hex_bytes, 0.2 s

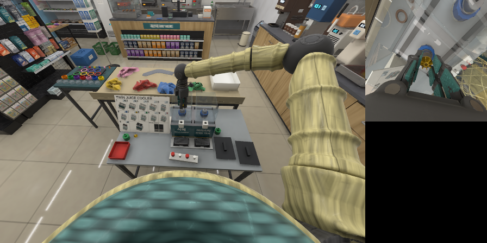R -2 567 622, 0 100 0, 33 0 -94, 26. Base. Head 1 50. Camera 845, 0 77 64, 100 0 0

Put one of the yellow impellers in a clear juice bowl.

7FA7FB86D8257ED800DB2800800800800800
